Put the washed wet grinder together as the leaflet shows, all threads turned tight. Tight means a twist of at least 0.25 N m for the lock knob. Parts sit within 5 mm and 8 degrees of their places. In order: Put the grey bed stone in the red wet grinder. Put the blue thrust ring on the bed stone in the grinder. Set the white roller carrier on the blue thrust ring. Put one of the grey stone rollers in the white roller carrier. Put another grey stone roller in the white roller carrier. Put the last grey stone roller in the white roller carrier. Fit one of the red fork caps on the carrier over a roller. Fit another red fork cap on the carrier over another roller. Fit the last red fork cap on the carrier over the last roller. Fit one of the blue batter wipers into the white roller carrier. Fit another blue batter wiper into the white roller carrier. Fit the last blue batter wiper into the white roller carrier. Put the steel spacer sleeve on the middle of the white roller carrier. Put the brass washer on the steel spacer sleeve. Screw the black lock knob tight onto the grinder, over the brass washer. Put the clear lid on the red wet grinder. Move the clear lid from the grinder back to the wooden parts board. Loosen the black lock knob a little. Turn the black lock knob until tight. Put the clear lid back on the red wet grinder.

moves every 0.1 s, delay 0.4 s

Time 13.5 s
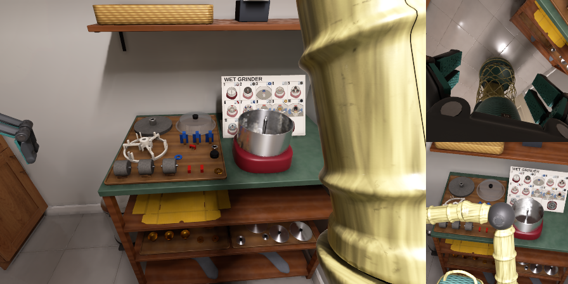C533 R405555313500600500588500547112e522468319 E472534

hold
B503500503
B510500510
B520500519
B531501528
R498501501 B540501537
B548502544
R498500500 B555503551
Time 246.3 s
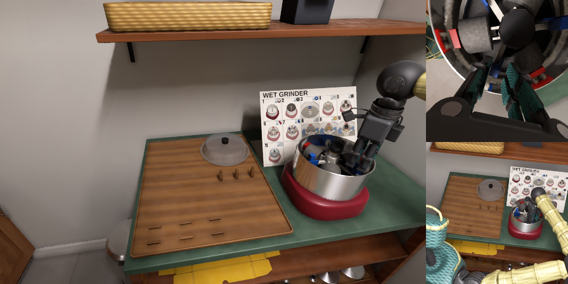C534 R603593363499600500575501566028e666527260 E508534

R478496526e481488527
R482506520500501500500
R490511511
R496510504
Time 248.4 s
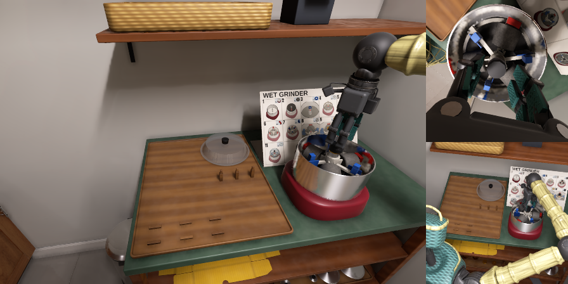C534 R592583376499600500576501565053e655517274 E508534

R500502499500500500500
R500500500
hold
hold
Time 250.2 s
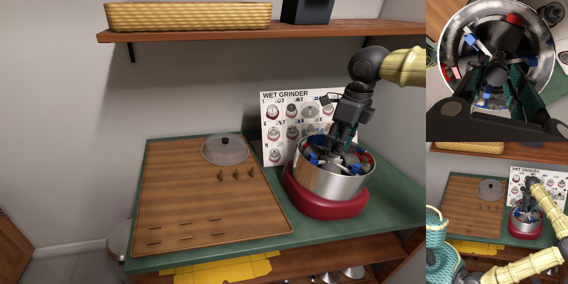C534 R592589376500600500580500560036e655519275 E508534

R499500499500546500500e492486497
R499500499500539500500
R499500499500530500500
R498500500500523500500e495493499
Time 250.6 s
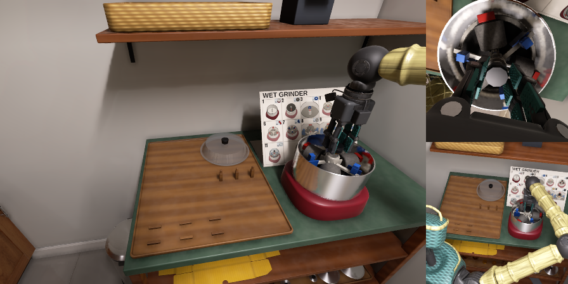C534 R592589377500600500599500512036e652514274 E508534

R498500500500519500500
R498500500500518500500
R498500500500518500500
R498500500500518500500e497495499
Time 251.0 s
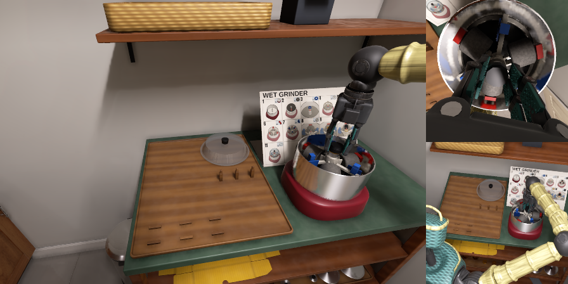C534 R592589376500600500583500445036e649507273 E508534

R498500500500518500500
R498500500500518500500
R498500500500514500500
R498500500500510500500
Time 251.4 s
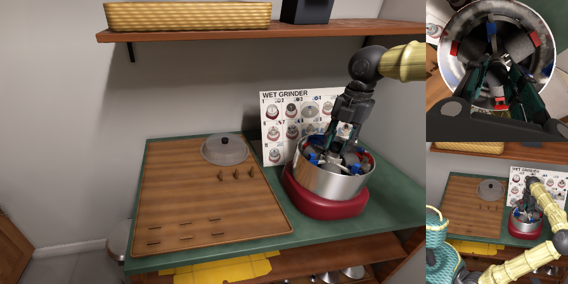C534 R592589377500600500564500423036e646504273 E508534

R498500500500507500500e499499500
R499500500500497500500
hold
hold
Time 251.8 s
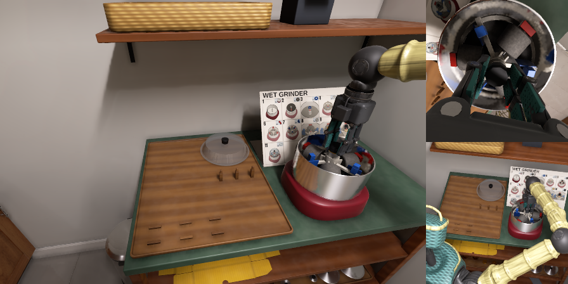C534 R592589376500600500544500410036e645502272 E508534

hold
hold
R499500500500505500500
R499500500500511500500
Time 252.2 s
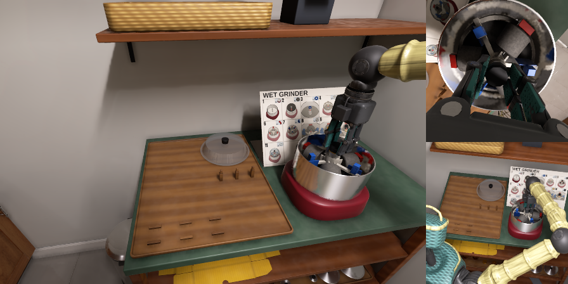C534 R592589376500600500542500409036e645502272 E508534

R499500500500510500500
hold
hold
R499500500500493500500
R499500500500483500500
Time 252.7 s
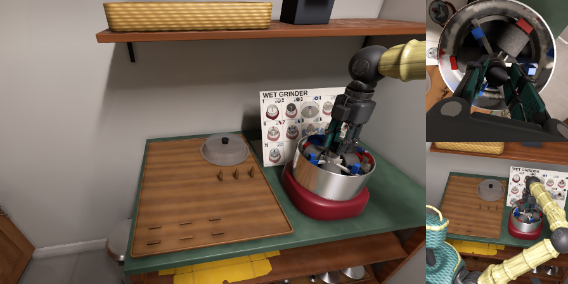C534 R592589376500600500536500407036e644501272 E508534

R499500500500466500500e511515502
R499500500500451500500
R499500500500445500500e516522503
R499500500500445500500
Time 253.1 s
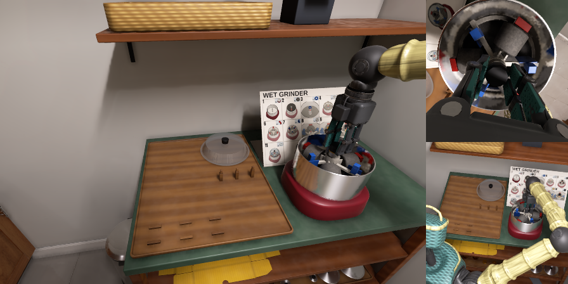C534 R592589376500600500536500407036e644500272 E508534

R500500500499447500500e512520504
R500500500499449500500
R500500500500453500500e509516503
R500500500500458500500
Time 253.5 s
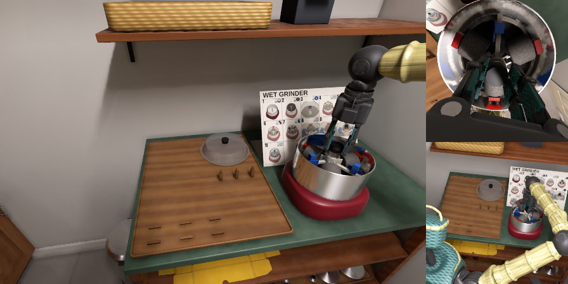C534 R592589376500600500585500448036e649508273 E508534

R500500500500465500500
R500500500500473501500e505510501
R501500500500484501500
R501500500
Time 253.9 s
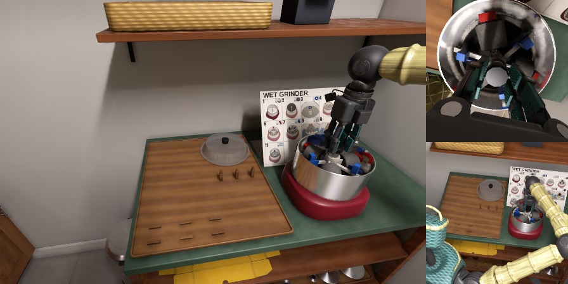C534 R592589376500600500597500522036e654515274 E508534

hold
hold
R501500500500500500528
hold
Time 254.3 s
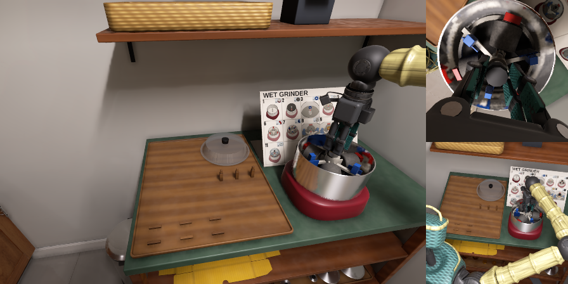C534 R592589376500600500581500558036e655519275 E508534

hold
hold
hold
hold
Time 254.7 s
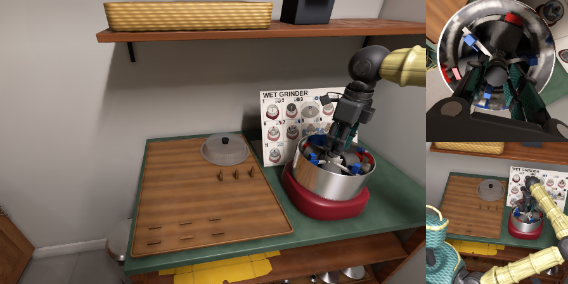C534 R592589376500600500580500561043e655519274 E508534

R498495501
R496484504
R490478511500499500500
R481482522501499501500
R478495528502500501500e483496525
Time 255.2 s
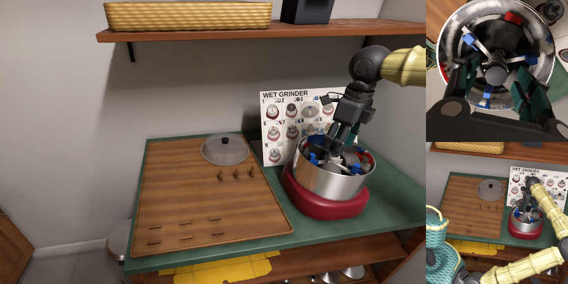C534 R592589376500600500580500560065e655519274 E508534

R482511526501501501500
R488521517501501501500
R494522508
R497516502
